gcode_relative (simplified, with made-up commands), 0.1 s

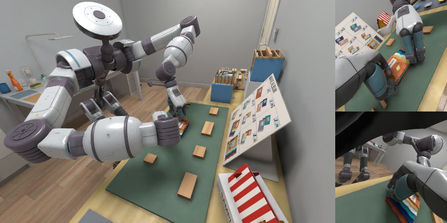R 645 -123 37, -30 30 -91, -63 65 42, 4, tips 21 46 153, 29 71 155, 6 70 154. L 661 3 44, -5 3 -100, -95 30 6, 5, tips 25 -37 134, 28 -70 137, 9 -54 83. Camera 1048 -541 506, -54 65 -53, 80 60 -7

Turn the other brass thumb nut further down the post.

T1 G91 G1 X0.0 Y-0.1 Z0.0 A0.0 B0.0 C0.0 S4.4
T2 G91 G1 X0.0 Y-0.7 Z0.0 A-0.4 B0.0 C-7.0 S0.0
T2 M100 (middle) 0.0 -1.1 -1.5
